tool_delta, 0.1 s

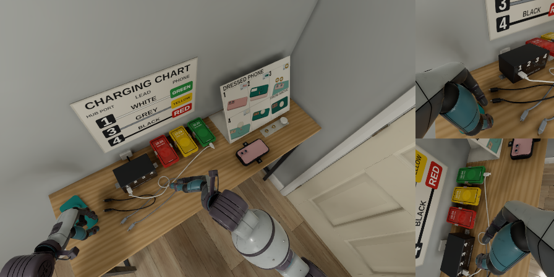R -37 748 249, -88 43 18, 46 69 56, 12, tips 22 35 153, 23 81 155, 8 54 93. L -338 863 132, 35 93 15, 40 0 -92, 9, tips 21 -37 153, 24 -79 155, 9 -54 93. Base. Camera 926, 8 86 51, 100 -9 0

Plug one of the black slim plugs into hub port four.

R500500500500500500501t500500500i500500501m500500500 L504489508500500500499t500500500i500500500m500500500 B500500500
